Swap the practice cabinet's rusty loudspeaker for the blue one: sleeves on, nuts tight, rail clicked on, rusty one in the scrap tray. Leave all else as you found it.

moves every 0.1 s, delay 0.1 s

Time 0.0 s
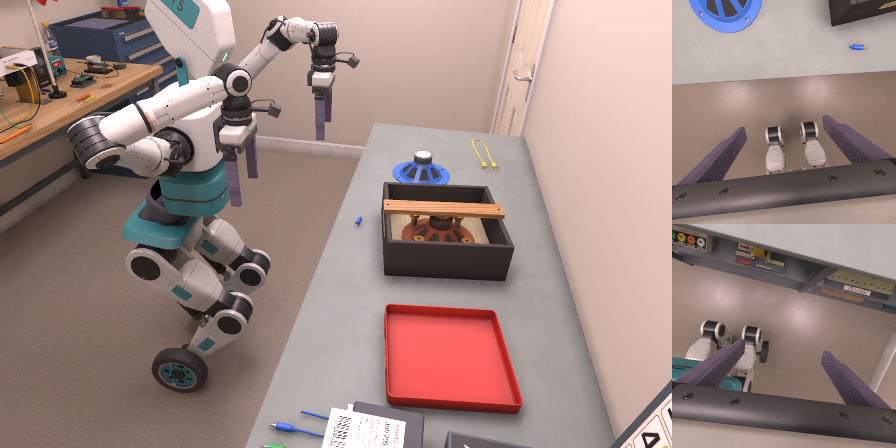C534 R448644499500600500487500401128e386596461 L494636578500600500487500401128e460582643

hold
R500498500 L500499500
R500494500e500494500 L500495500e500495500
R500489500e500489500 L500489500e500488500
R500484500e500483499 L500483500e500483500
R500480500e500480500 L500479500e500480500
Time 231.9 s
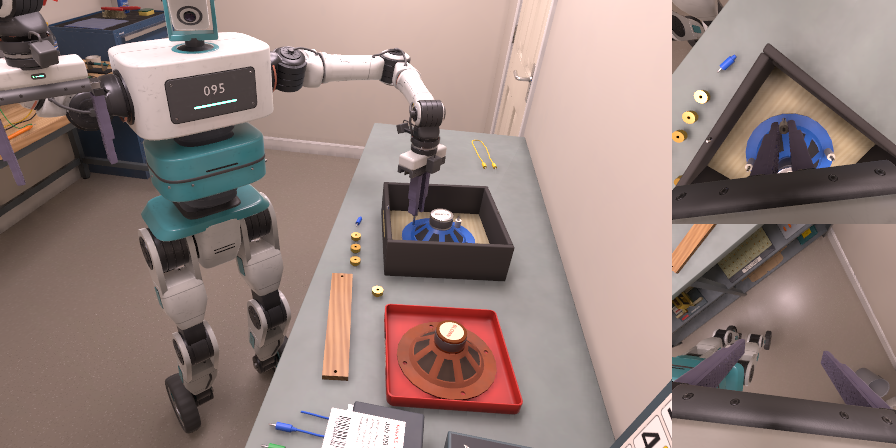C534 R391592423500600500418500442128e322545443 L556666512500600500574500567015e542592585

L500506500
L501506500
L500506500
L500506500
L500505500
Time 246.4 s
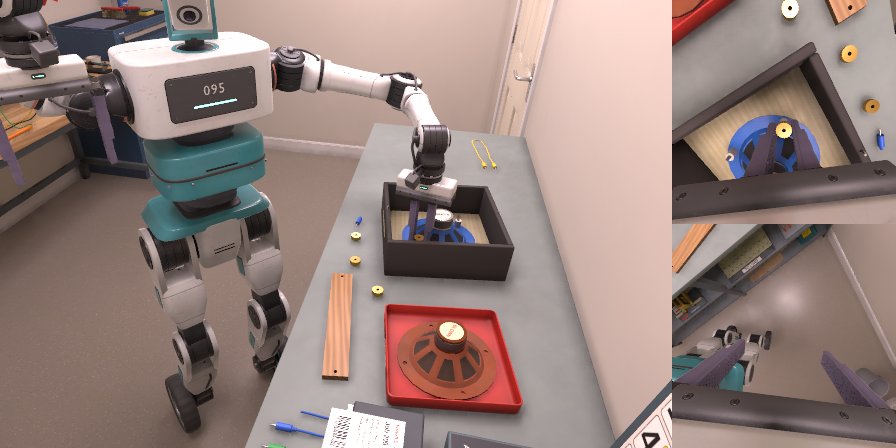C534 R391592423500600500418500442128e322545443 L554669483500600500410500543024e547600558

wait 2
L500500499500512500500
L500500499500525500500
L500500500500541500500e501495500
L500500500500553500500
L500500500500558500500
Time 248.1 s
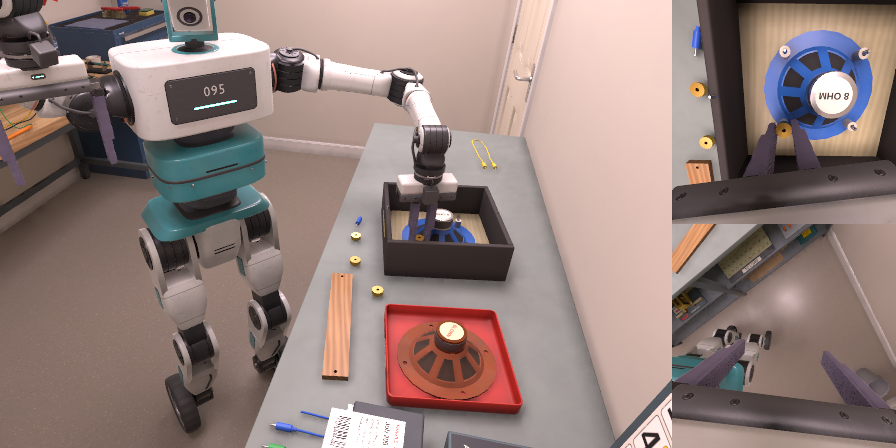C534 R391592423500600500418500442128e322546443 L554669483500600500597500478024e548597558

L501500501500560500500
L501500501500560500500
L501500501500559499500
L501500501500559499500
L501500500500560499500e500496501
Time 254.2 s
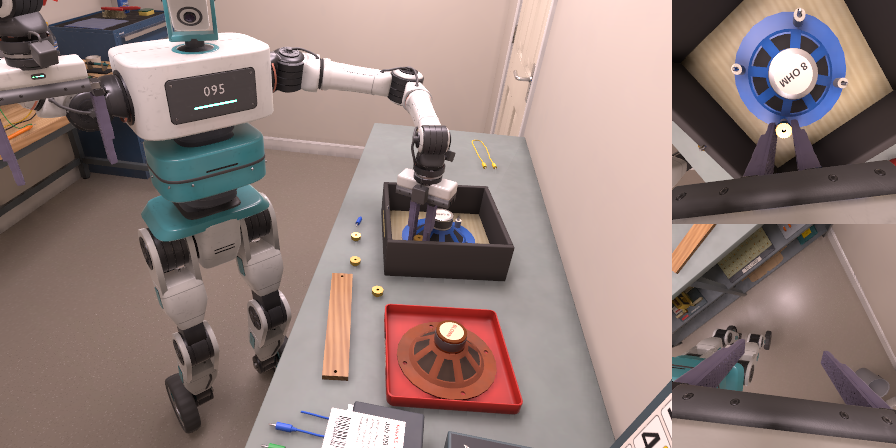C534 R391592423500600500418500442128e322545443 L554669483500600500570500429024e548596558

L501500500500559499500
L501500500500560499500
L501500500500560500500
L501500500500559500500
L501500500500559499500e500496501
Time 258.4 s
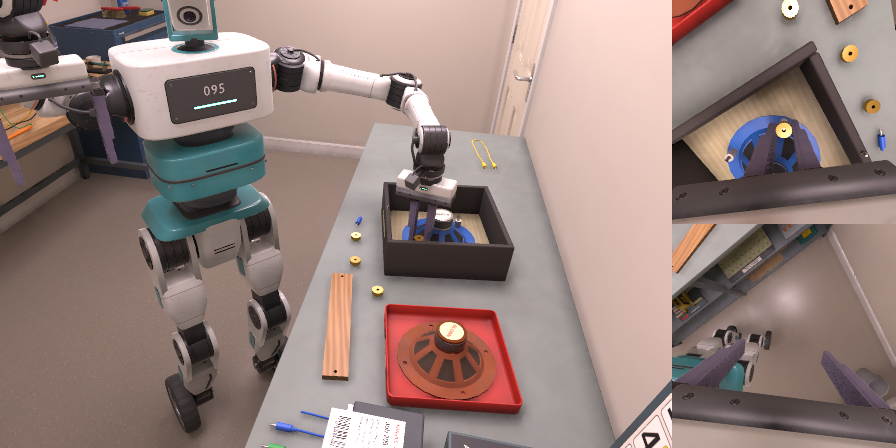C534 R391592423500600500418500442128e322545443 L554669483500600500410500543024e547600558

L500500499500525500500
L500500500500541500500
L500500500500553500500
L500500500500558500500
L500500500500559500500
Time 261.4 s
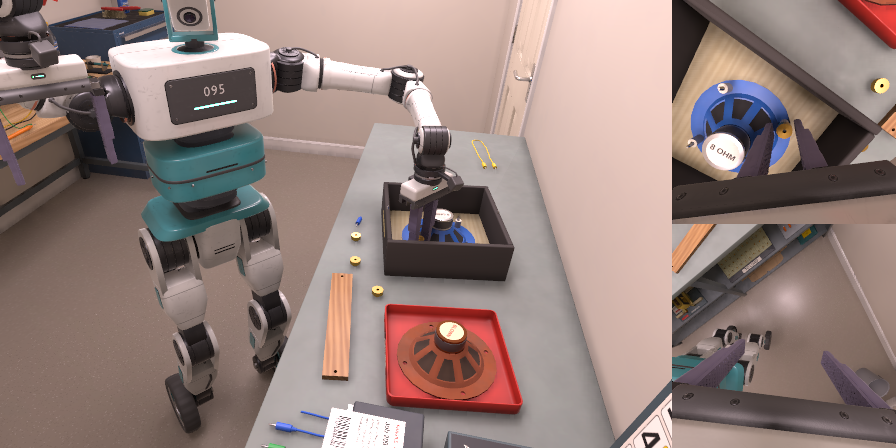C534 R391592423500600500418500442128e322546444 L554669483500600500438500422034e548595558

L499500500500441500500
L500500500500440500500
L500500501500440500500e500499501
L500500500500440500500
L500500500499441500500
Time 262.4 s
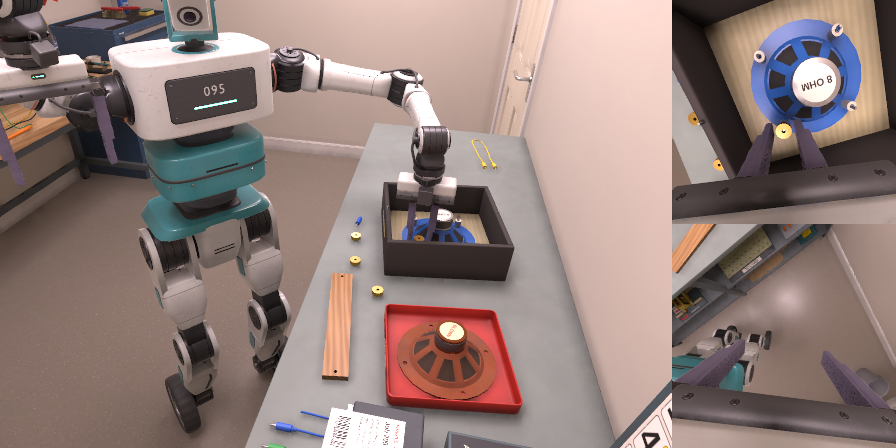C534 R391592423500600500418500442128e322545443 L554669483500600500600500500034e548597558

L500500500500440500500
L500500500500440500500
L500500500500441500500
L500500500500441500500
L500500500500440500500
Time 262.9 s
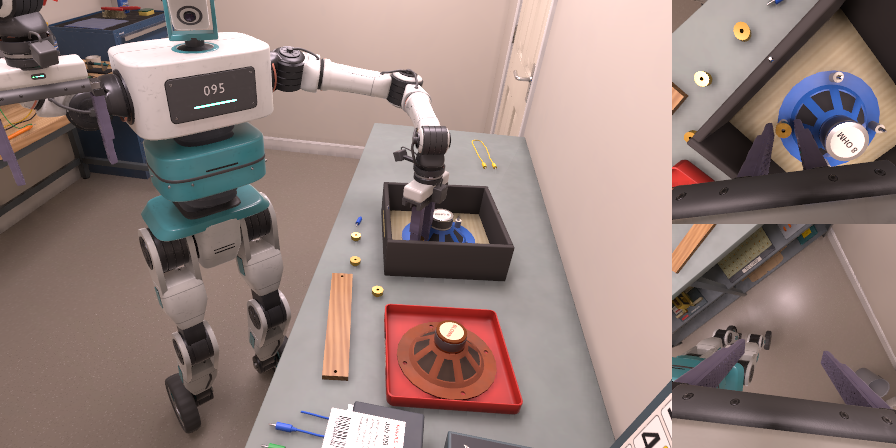C534 R391592423500600500418500442128e322545443 L554669483500600500544500590034e547598558

L500501500500440500500e500500501
L500500500500441500500
L500499500500441500500
L499500500500442500500
L500500500500448500500
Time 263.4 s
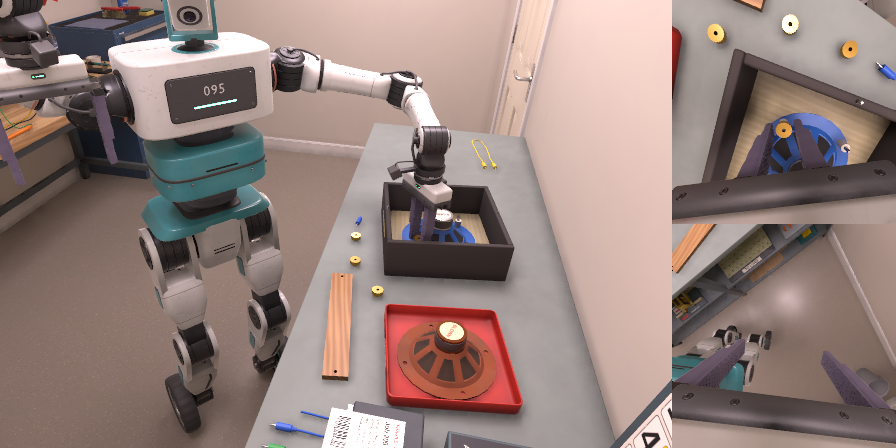C534 R391592423500600500418500442128e322545443 L554669483500600500439500579034e547599558

L500500500500457500479
L500500500500472500500
L500500500500486500500
L500500500500495500500
hold
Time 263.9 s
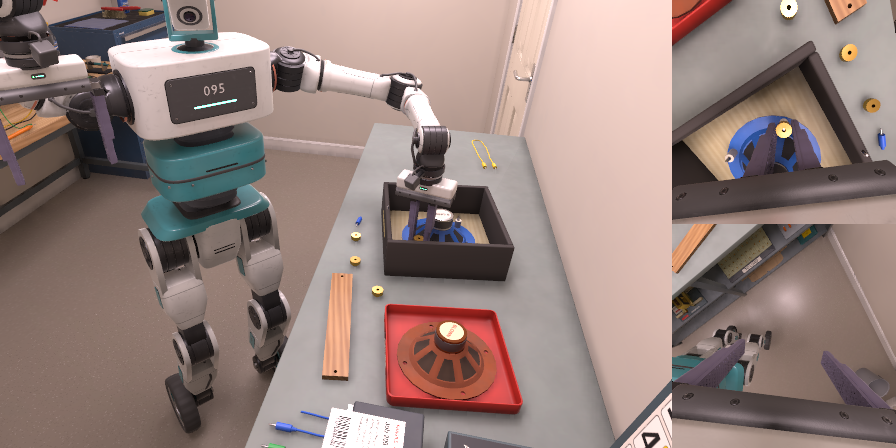C534 R391592423500600500418500442128e322545443 L554669483500600500410500543024e547600558

hold
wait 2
L500500499500523500500e501495499
L500500499500546500500
L500500500500554500500
L500500500500554500500
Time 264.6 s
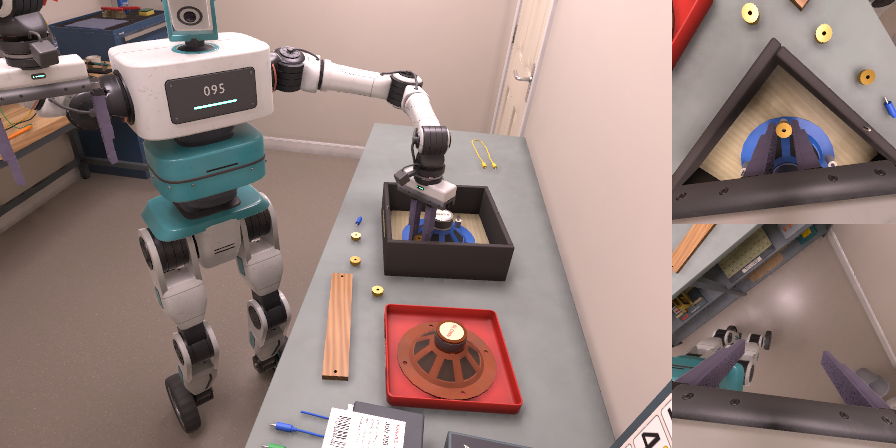C534 R391592423500600500418500442128e322545443 L554669483500600500454500589024e547599558

L500500500500554500500
L500500500500555500500
L500500500500555500500
L500500500500555500500
L500500500500555500500
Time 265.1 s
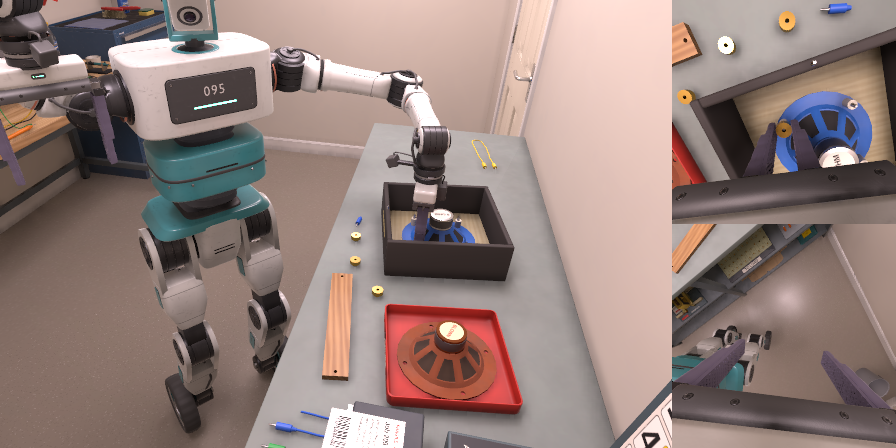C534 R391592423500600500418500442128e322545443 L554669483500600500543500590024e547598558

L500500500500554500500
L500500501500554500500e501494499
L500500501500555500500
L500500501500555500500
L500500501500555500500
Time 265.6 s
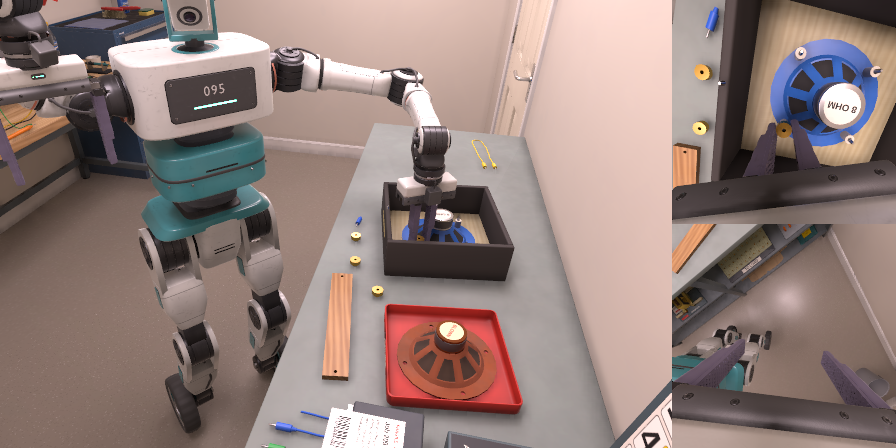C534 R391593423500600500418500442128e322545443 L554669483500600500600500510024e548597558

L500500501500554500500
L501500501500554500500
L501500501500555499500
L501500501500555499500
L501500501500555500500
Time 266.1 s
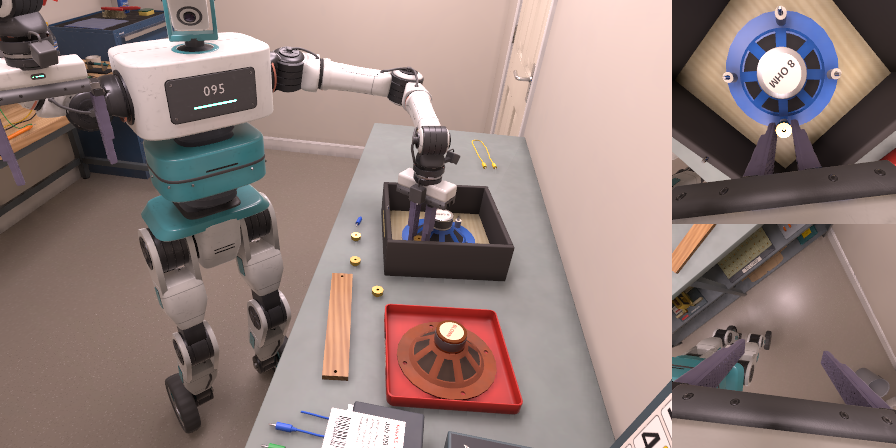C534 R391592423500600500418500442128e322545443 L554669483500600500560500420024e548597558

L501500500500554499500
L501500500500554499500
L501500500500555499500e501494498
L500500500500556500500
L500500500500484500500
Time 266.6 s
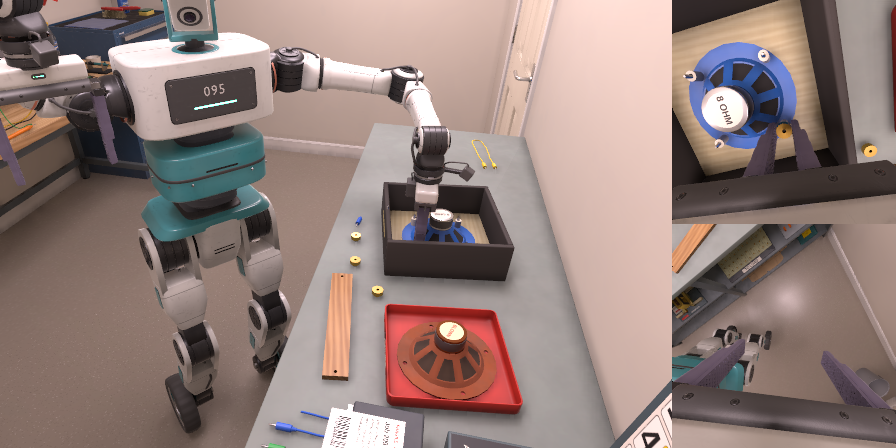C534 R391593423500600500418500442128e322546443 L554669483500600500464500407025e548595558

hold
hold
hold
hold
L500500500500510500500
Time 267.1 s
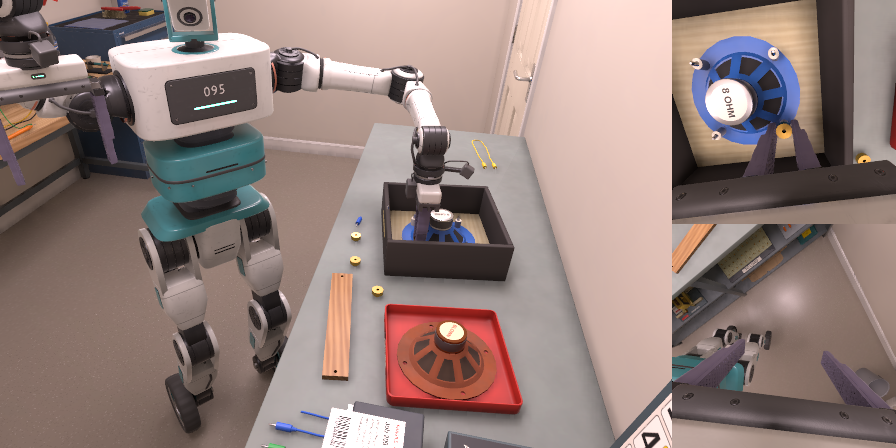C534 R391592423500600500418500442128e322546444 L554669483500600500497500400024e548595558

L500500500500522500500
L499500500500528501500
L499500500500528501510
L500500500500520500500
L500500500500511500500
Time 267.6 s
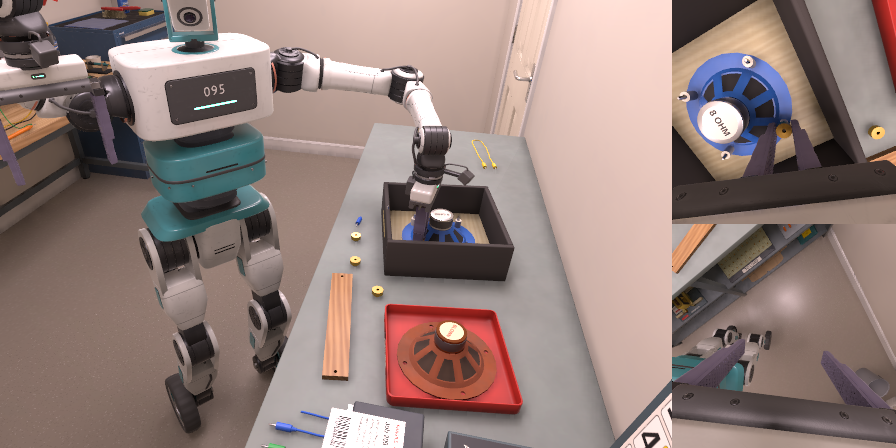C534 R391592423500600500418500442128e322546444 L554669483499600500458500409025e548595558

hold
hold
hold
hold
L500487500
L500473500500498499500
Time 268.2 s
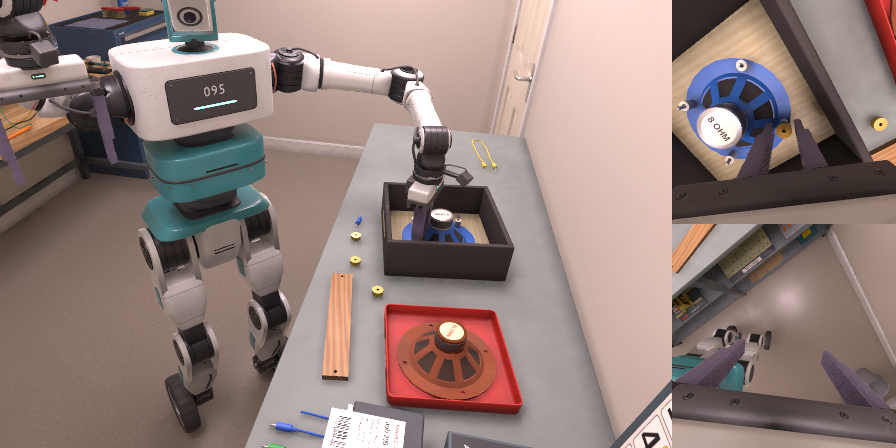C534 R391592423500600500418500442128e322546444 L554667483499600500454499411035e548595558

L497461502500487499500
L491457504501474500500
L482464508501461500500
L473477512500453500500
L468488515500449500500
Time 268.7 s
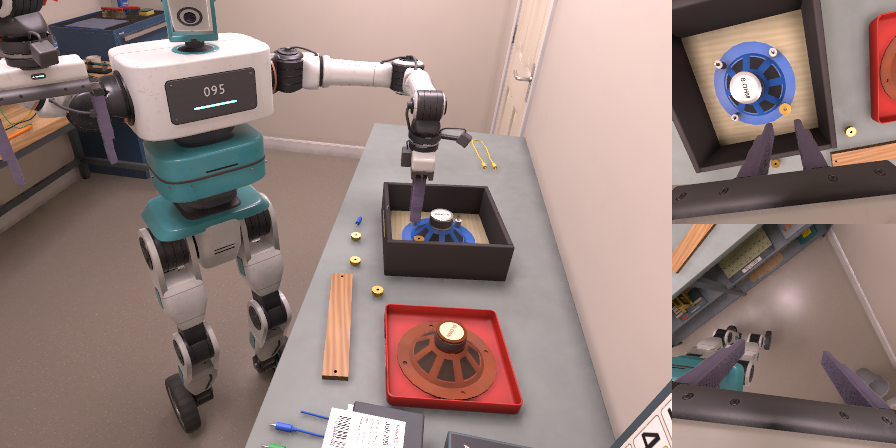C534 R391593423500600500418500442128e322546444 L545648487501600500517500401035e548590561

L466496516500449501500
L465500516500449501500
L464501516500448501500
L464502517500448501500
L465506516500448501500
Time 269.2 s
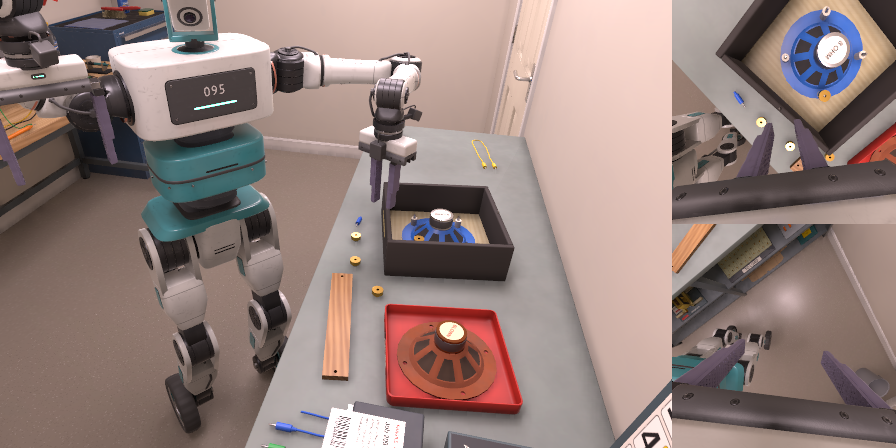C534 R391592423500600500418500442128e322546444 L527648495501600500586499449035e548590567

L471516513500448501500e499502504
L477525510500449501500e499505503
L486534506500450501500e499509503
L494538503500453501500
L498535501500467501500
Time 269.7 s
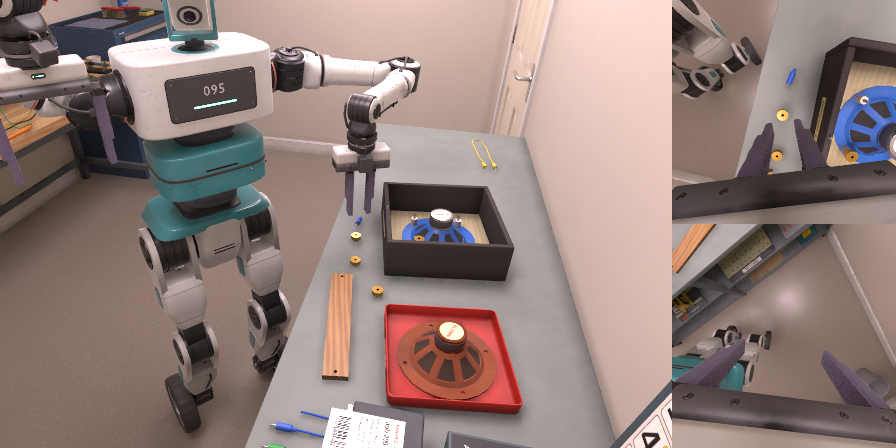C534 R391592423500600500418500442128e322545443 L517664500500600500589500545035e547594568

L499527500500483500500
L500515500500494500500
hold
hold
hold
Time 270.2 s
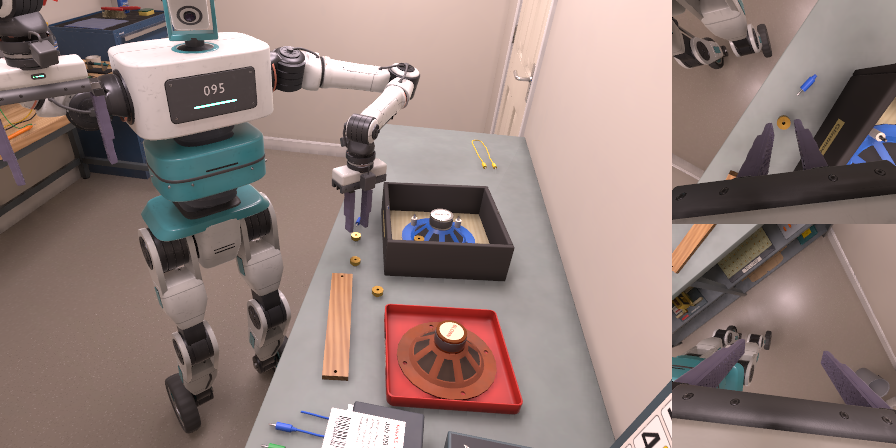C534 R391592423500600500418500442128e322545443 L517670499499600500585500553035e547597568

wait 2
L500508500
L500516500
L500517499
L500514500
L500510500
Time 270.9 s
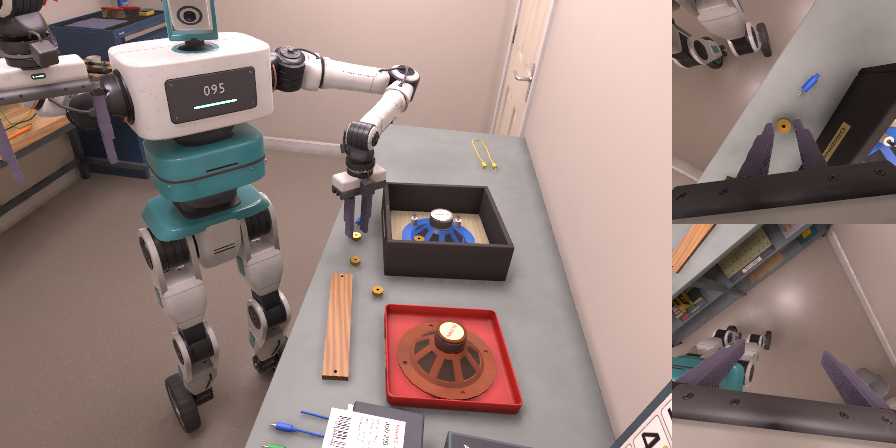C534 R391592423500600500418500442128e322545443 L517676499499600500585500553035e546599568

L499507500
L500504500
L500502500
L500501500
hold
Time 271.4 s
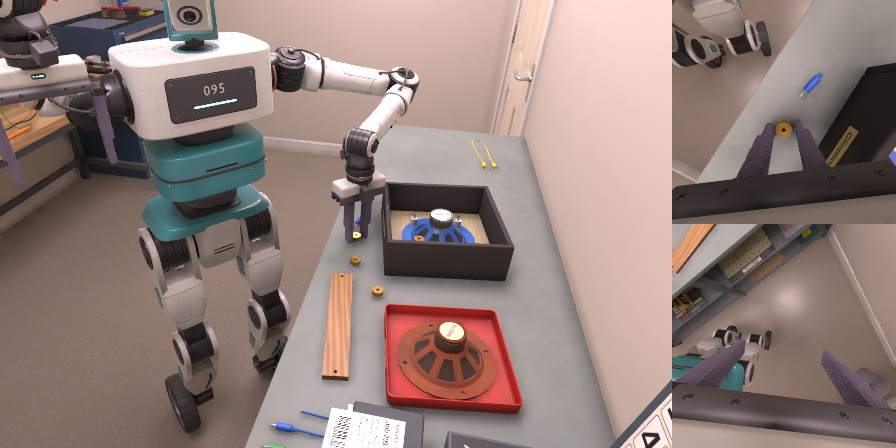C534 R391592423500600500418500442128e322545443 L517679499500600500585500553035e546600567

L500500500500500500479
hold
L500500500
hold
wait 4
L500486500
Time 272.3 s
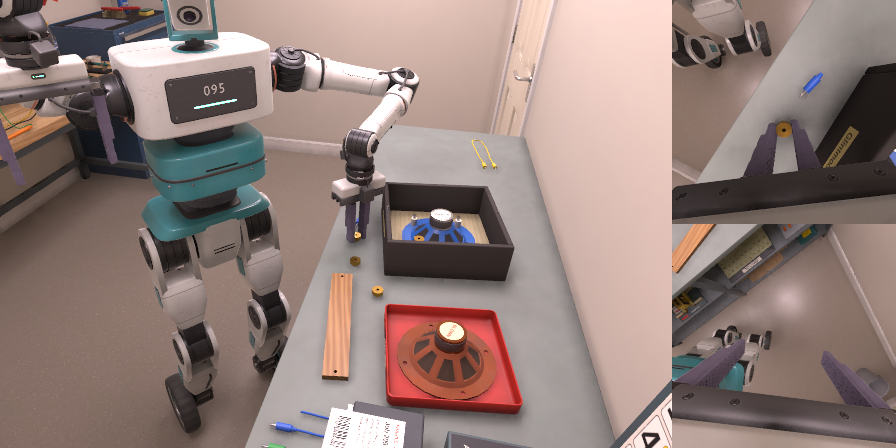C534 R391592423500600500418500442128e322545443 L517679499500600500585500553025e546600567

L500469500500497500500
L501453500500486500500
L503444501500474500500
L516446502500460500500e501478508
L532455505501449500500
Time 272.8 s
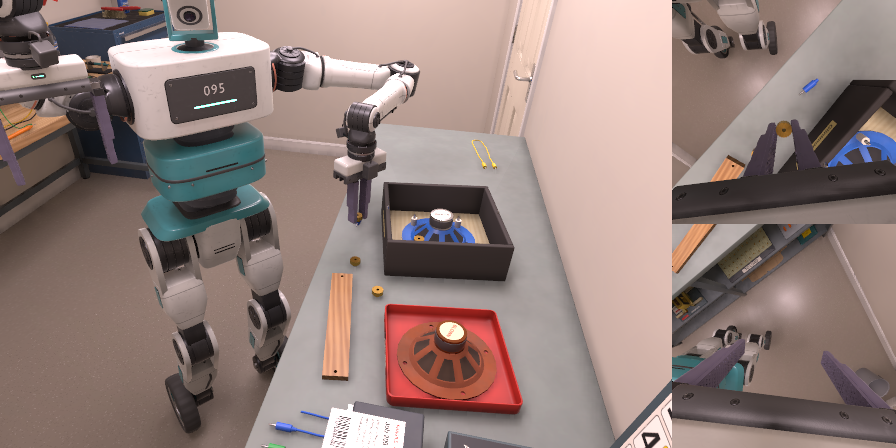C534 R391593423500600500418500442128e322545443 L520655500500600499560501580025e547591570

L548474507501445501500
L558491509500445500500
L563499509500444499500
L563500509500444499500
L563501509500445499500
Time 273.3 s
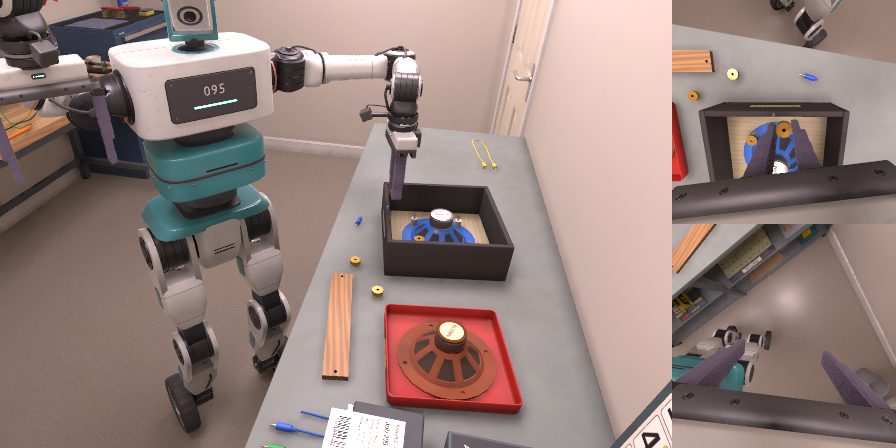C534 R391592423500600500418500442128e322545443 L546647504499600500470500595025e545589579

L563501509500445499500
L562503509501445499500
L559509509501446499500
L547525507500453499500
L532538504500463498500e502506492
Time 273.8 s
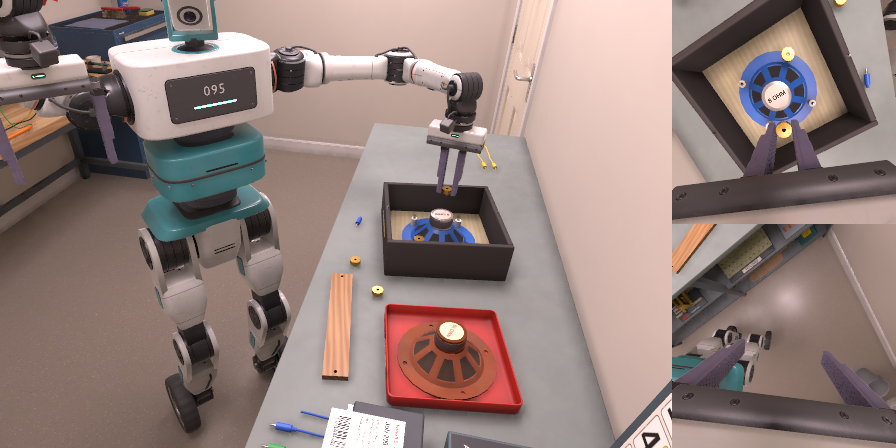C534 R391592423500600500418500442128e322545443 L579650509499600500403499523025e546590576

L516537502501478498500e501504495
L505526500500491499500
L500514499
hold
hold
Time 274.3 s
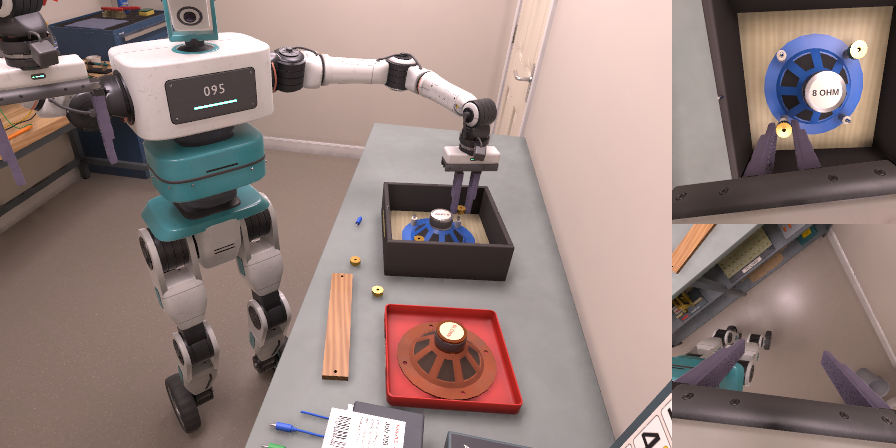C534 R391592423500600500418500442128e322545443 L585664510500600500400500495025e546592575

hold
L500500500500502500500
L500502500500504500500
L499504500500504500500
L499505500
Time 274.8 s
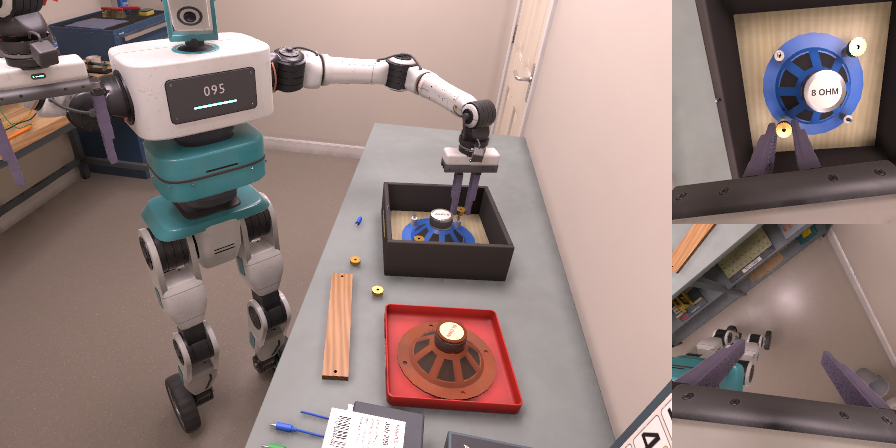C534 R391592423500600500418500442128e322545443 L585665510500600500400500500025e546592575

L500505500
L500506500
L500506500
L500505500
L500503500
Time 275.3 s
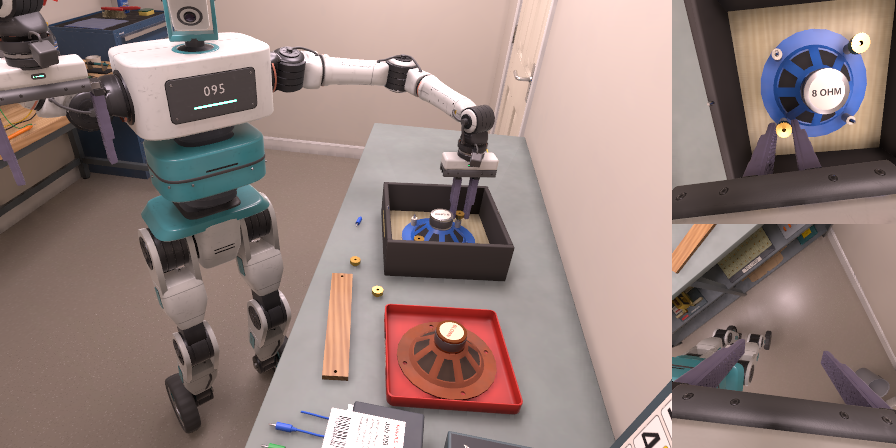C534 R391592423500600500418500442128e322545443 L585668510500600500400500500025e546593574

hold
hold
L500501499500512500500
L500501499500525500500
L500501499500541500500
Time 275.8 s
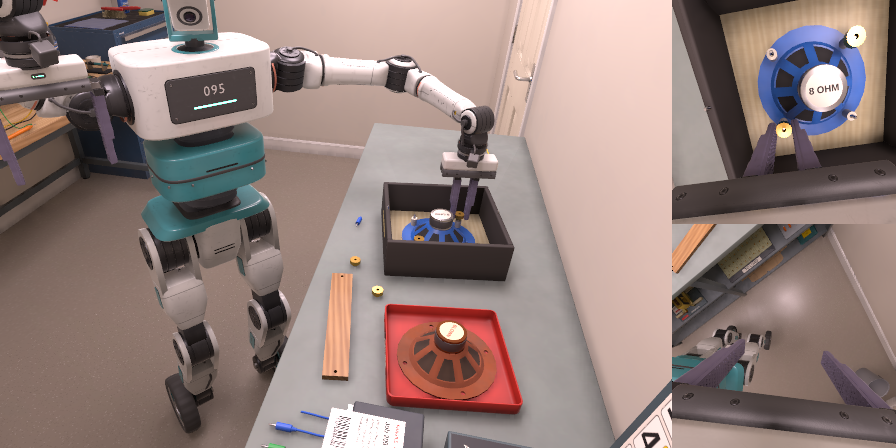C534 R391592423500600500418500442128e322545443 L585668510500600500402500517025e546593574

L500501499500553500500
L500501499500558500500
L500501499500560500500
L500501499500560500500
L500501499500560500500
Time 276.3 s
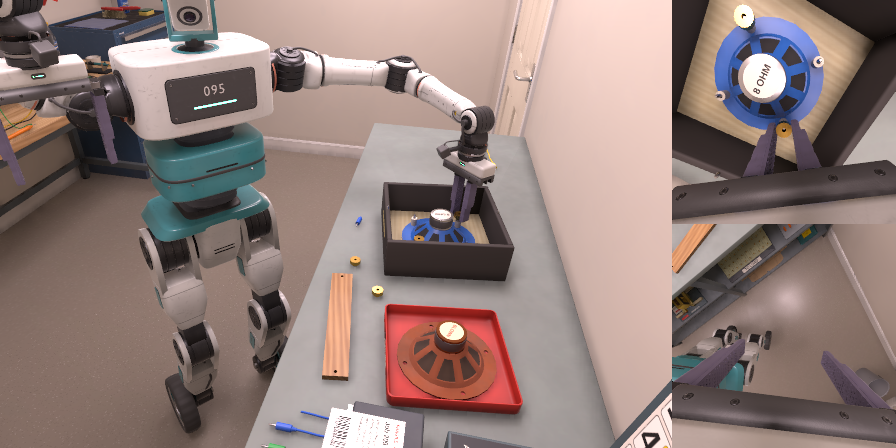C534 R391592423500600500418500442128e322545443 L585668510500600500478500598025e546594574

L500501500500560500500
L500501500500560500500
L500501500500559500500e500496501
L500501500500559500500
L500501500500560500500
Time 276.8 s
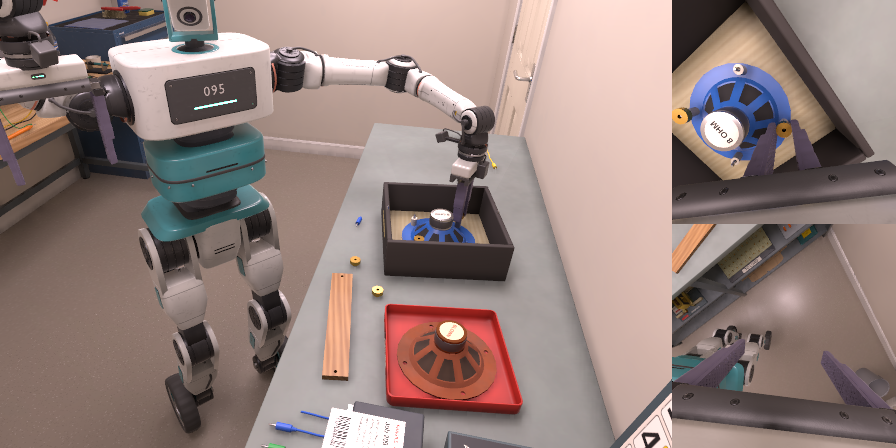C534 R391593423500600500418500442128e322546443 L585668510500600500571500571025e546593574

L500501500500560500500
L500501500500560500500
L500501500500559500500
L500501500500559500500
L500501500500560500500
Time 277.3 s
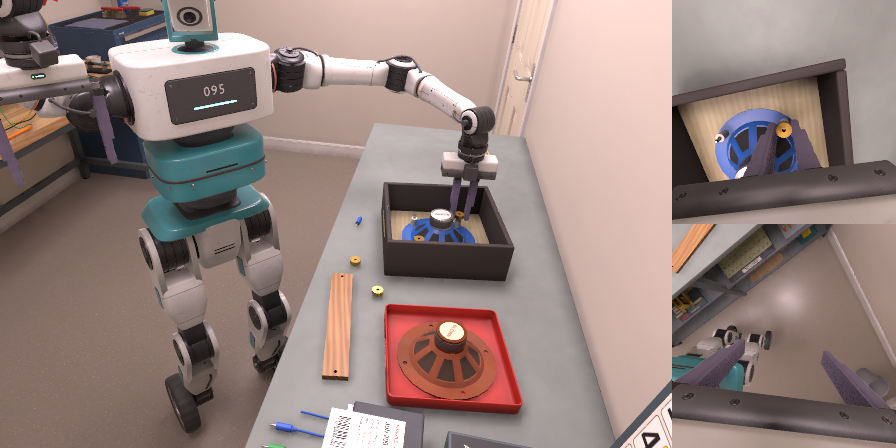C534 R391592423500600500418500442128e322546444 L585668510500600500594500467025e546593574

L500501500500560500500
L500501500500560500500
L500501500500560500500e500498500
L500501500500559500500
L501501500500559500500
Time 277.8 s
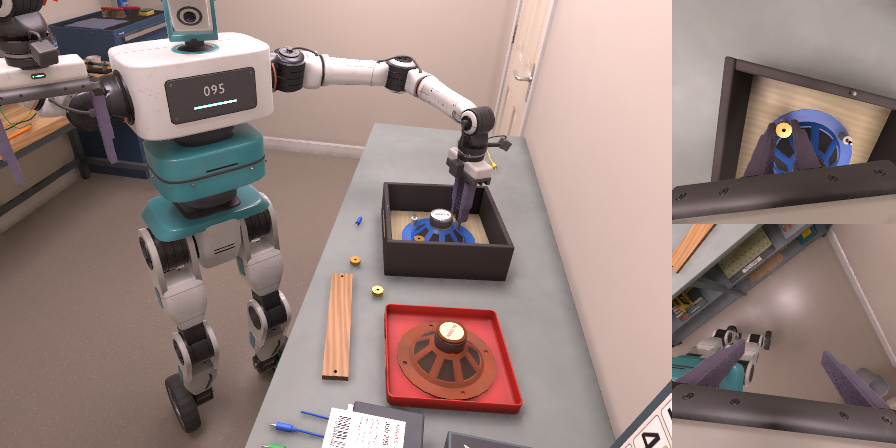C534 R391592423500600500418500442128e322545443 L584668510500600500511500401025e546593574

L501501500500558500500
L501501500500547500500
L501501500500532500510
hold
L500501500500496500500
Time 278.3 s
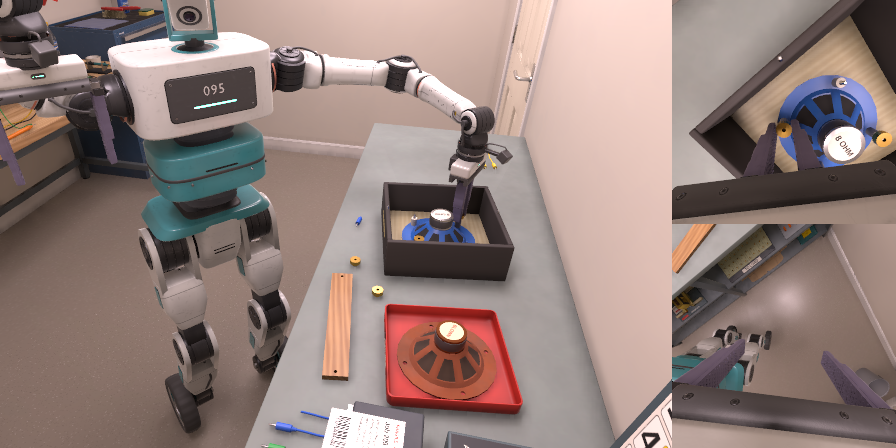C534 R391592423500600500418500442128e322545443 L585668510500600501443500418025e546593574

L500501500500472500500
L500501499500451500500e500497500
L500500499500442500500
L500500500499441500500
L500501500499440500500
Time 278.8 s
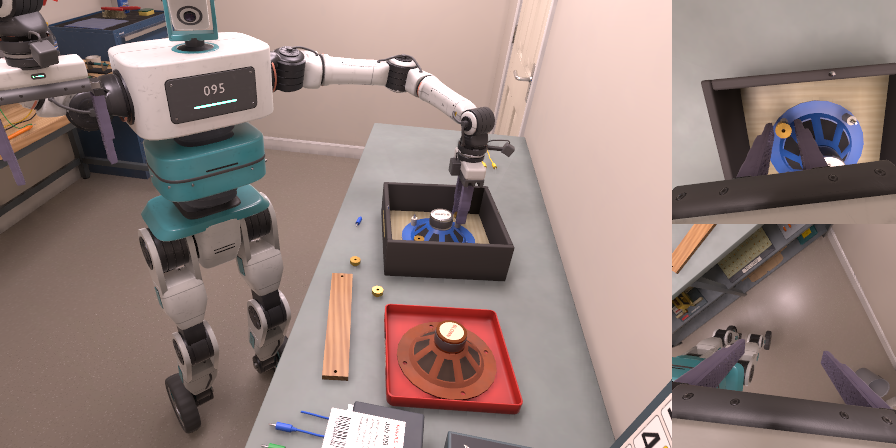C534 R391592423500600500418500442128e322545443 L584669510500600500522500403035e546593574

L501500500500440500500
L500499500500441500500
L500500500500441500500
L500500500500440500500
L500500500500440500500
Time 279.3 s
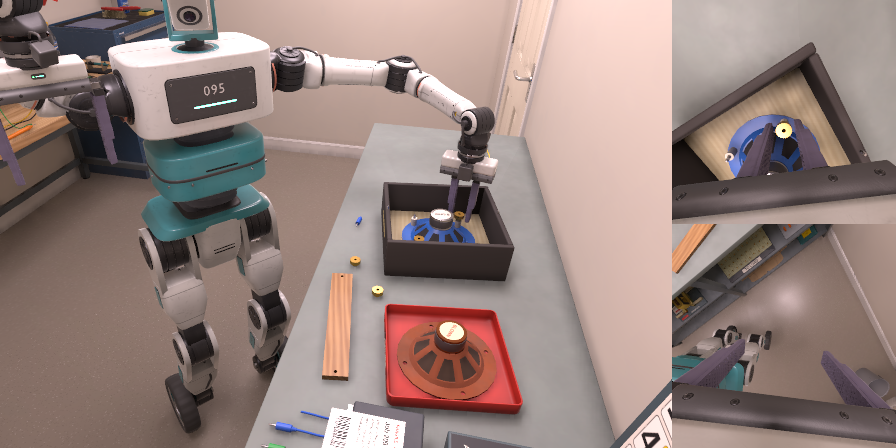C534 R391592423500600500418500442128e322545443 L585669510500600500598500478035e546594574

L500500500500441500500e500497501
L500500500500441500500
L500500500499440500500
L500500500500440500500
L500500500500440500500
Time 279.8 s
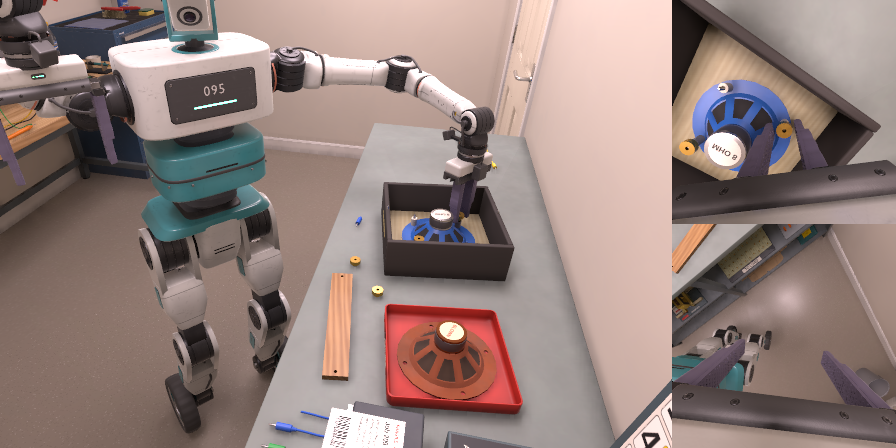C534 R391592423500600500418500442128e322545443 L585669510500600500553500585035e546593574

L500500499500441500500
L500500500500441500500
L500500500500440500500
L500500501500440500500e500498501
L500500501500441500500
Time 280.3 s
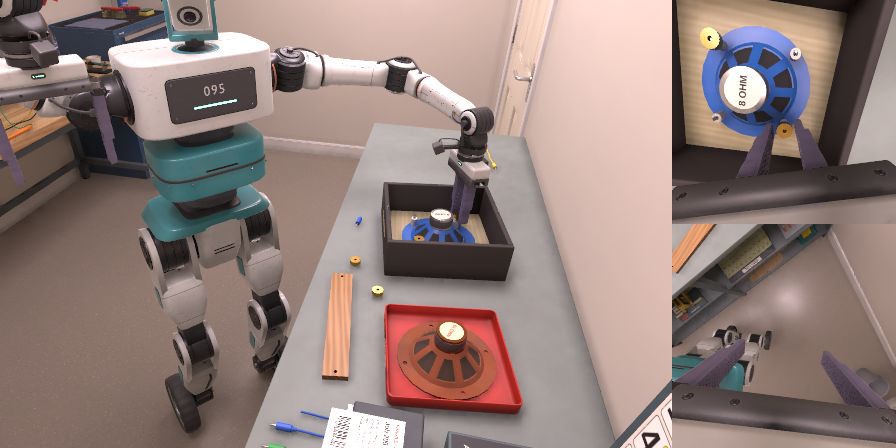C534 R391592423500600500418500442128e322545443 L585669510500600500456500590035e546593574

L500500500500441500500
L500500500500442500500
L500500500500448500500
L500500500500457500479
L500500500500472500500
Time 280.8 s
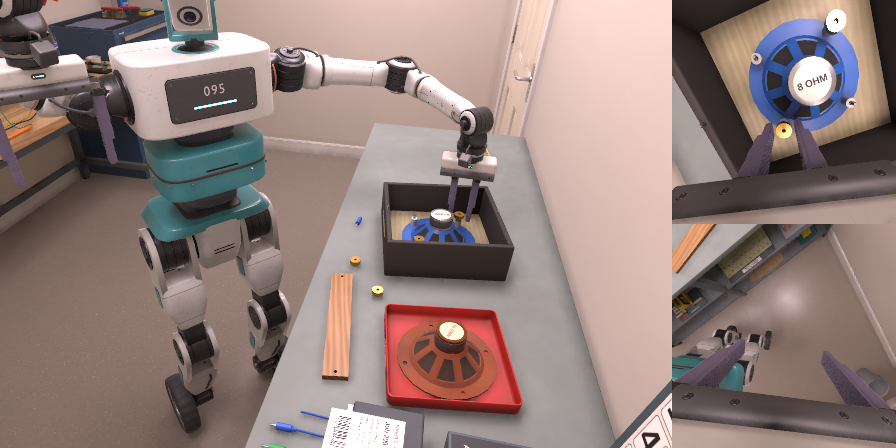C534 R391592423500600500418500442128e322545443 L585669510501600500401501512035e546594574

L500500500500486500500
L500500500500495501500
hold
L500500500500500500500
hold
hold
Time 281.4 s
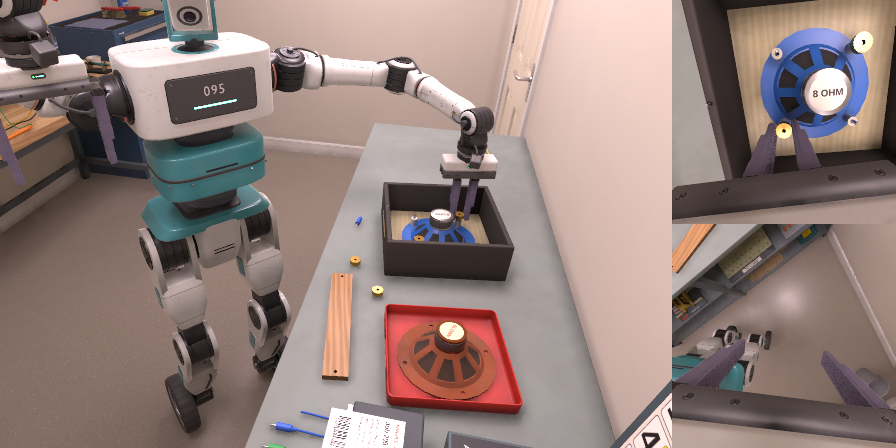C534 R391592423500600500418500442128e322545443 L585669510500600500400500499025e546594574

hold
L500500500500512500500
L500500500500526500500
L500500500500541500500
L500500500500552500500e500496501
L500500500500558500500
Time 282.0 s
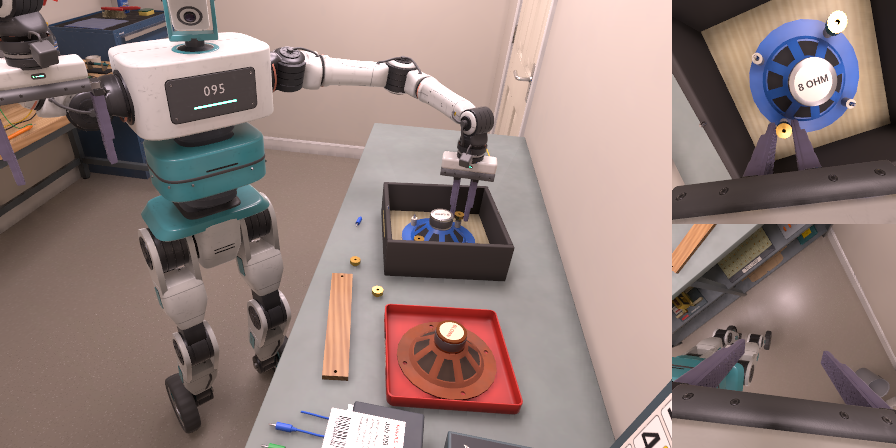C534 R391592423500600500418500442128e322545443 L585669510500600500416500554025e546593574

L500500500500560500500
L500500500500560500500
L500500500500559500500
L500500500500559500500
L500500500500560499500
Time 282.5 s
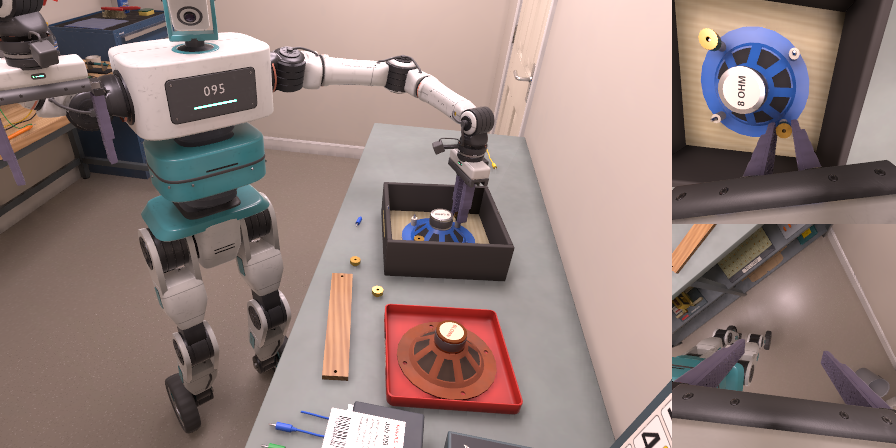C534 R391592423500600500418500442128e322545443 L585669510500600500511500599025e546594574

L500500500500560499500
L500500500500560500500
L500500500500559500500e501498498
L500500500500559500500
L500500500500560500500
